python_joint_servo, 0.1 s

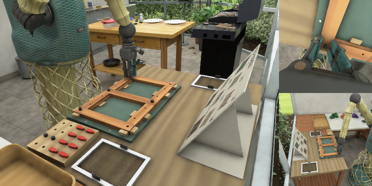R joints 137 -2 20 123 -39 -20 55, 576 -61 49, -1 -1 -100, -3 -100 1, 28. Torso joints 680. Base. Camera 1161 -937 493, -46 75 -48, 87 49 -5
arm.servo_j([2.392, -0.030, 0.343, 2.153, -0.682, -0.346, 0.962])
arm.gripper.move(0.028)
torso.move(0.680)
base.move(0.000, 0.000, 0.000)

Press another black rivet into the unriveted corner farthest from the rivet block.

arm.servo_j([2.394, -0.027, 0.343, 2.153, -0.682, -0.349, 0.960])
